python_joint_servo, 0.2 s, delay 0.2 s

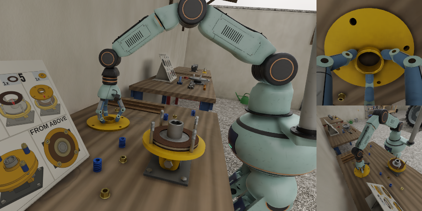R joints -10 50 73 -2 50 -3, 588 112 843, -1 0 -100, 97 26 -1, 52, tips 0 -34 147, 29 17 146, -29 18 147. Torso joints 279. Base. Camera 230 812 1145, 20 -94 -28, -97 -24 11
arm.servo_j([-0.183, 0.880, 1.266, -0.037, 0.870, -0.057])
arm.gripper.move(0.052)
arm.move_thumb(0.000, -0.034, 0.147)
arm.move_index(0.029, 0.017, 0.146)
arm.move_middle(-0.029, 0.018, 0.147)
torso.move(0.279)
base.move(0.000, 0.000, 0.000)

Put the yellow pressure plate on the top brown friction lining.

arm.servo_j([-0.183, 0.850, 1.278, -0.036, 0.886, -0.058])
arm.gripper.move(0.035)
arm.move_thumb(0.000, 0.002, 0.129)
arm.move_index(-0.010, -0.006, 0.121)
arm.move_middle(0.012, -0.007, 0.119)
